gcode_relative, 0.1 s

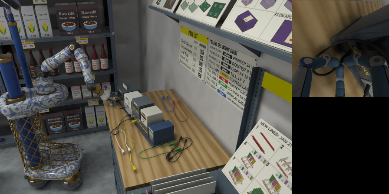R 556 -291 876, 72 -1 -70, 34 -87 36, 8, tips 0 -11 133, 15 8 133, -8 4 134. Base. Camera 61 -1916 1790, 38 80 -46, 90 -44 -2

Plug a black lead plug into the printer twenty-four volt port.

G91 G1 X1.9 Y-0.2 Z1.6 A0.0 B0.0 C0.0 S0.0
